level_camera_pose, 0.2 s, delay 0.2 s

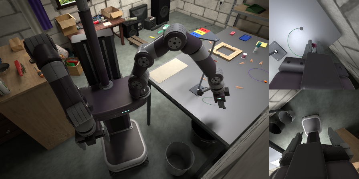R -211 627 276, 0 100 0, -96 0 -28, 94. L 434 713 515, 40 91 -10, -25 1 -97, 18. Base. Camera 838, -5 74 68, 100 7 0
R447657319500600500404500472094 L608678379540591490475501403018 B500500500

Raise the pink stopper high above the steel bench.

L607658377570569481474501403010
